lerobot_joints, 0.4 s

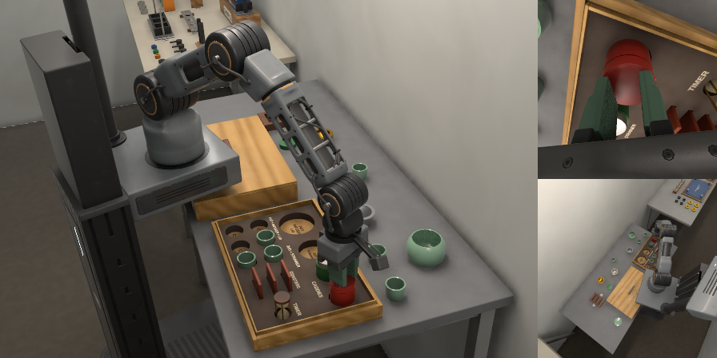R joints 76 53 84 0 43 -2, 189 -510 895, 0 0 -100, -96 -27 0, 24. Torso joints 581. Base. Camera -351 -1250 1725, 39 74 -55, 86 -51 -7
{"j1.pos": 75.9, "j2.pos": 52.9, "j3.pos": 84.2, "j4.pos": 0.2, "j5.pos": 43.0, "j6.pos": -1.8, "grip.pos": 26, "t1.pos": 580.7, "forward.pos": 0.0, "left.pos": 0.0, "turn_left.pos": 0.0}

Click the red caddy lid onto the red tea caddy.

{"j1.pos": 75.9, "j2.pos": 55.4, "j3.pos": 82.9, "j4.pos": 0.2, "j5.pos": 41.9, "j6.pos": -1.8, "grip.pos": 26, "t1.pos": 580.5, "forward.pos": 0.1, "left.pos": 0.0, "turn_left.pos": 0.0}
